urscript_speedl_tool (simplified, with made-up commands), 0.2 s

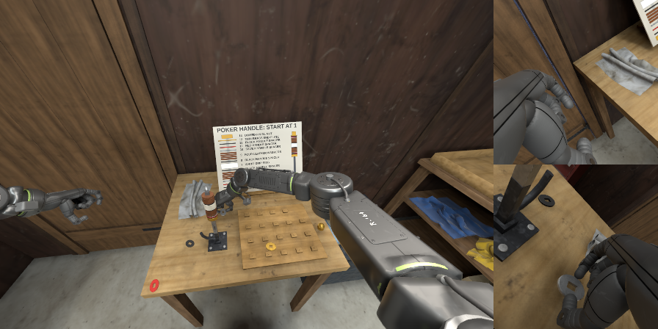R -100 590 418, -2 100 0, -98 -2 -17, 12, tips 14 22 91, 15 55 92, 5 37 56, -9 34 50, -18 34 45. L -456 420 298, 35 94 -2, -5 0 -100, 25, tips 13 -13 91, 14 -65 92, 5 -36 62, -8 -33 56, -18 -33 50. Base. Camera 621, 0 62 78, 100 0 0

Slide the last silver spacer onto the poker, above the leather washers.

right: speedl(in_tool([0.073, -0.131, -0.007, 0.00, 0.00, 0.00]), a=5)
right: rq_move(226)
right: set_thumb([0.000, 0.000, 0.000])
right: set_index([0.000, 0.000, 0.000])
right: set_middle([0.000, 0.000, 0.000])
right: set_ring([0.000, 0.000, 0.000])
right: set_little([0.000, 0.000, 0.000])
left: speedl(in_tool([0.000, 0.000, 0.000, 0.00, 0.00, 0.00]), a=5)
left: rq_move(174)
left: set_thumb([0.000, 0.000, 0.000])
left: set_index([0.000, 0.000, 0.000])
left: set_middle([0.000, 0.000, 0.000])
left: set_ring([0.000, 0.000, 0.000])
left: set_little([0.000, 0.000, 0.000])
set_base([0.000, 0.000, 0.00])
